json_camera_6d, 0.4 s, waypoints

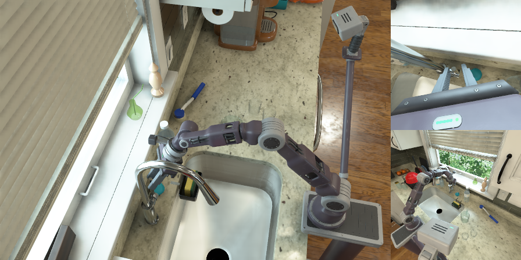R -146 172 1274, -49 66 57, -19 -72 67, 32. Camera 1288, -4 -60 -80
{"arm": {"position": [-0.146, 0.172, 1.274], "rotation": [-0.849, -0.224, -0.478, -0.188, -0.717, 0.671], "gripper": 0.032}}

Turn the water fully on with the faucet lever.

{"arm": {"position": [-0.156, 0.186, 1.285], "rotation": [-0.848, -0.227, -0.480, -0.187, -0.718, 0.670], "gripper": 0.032}}
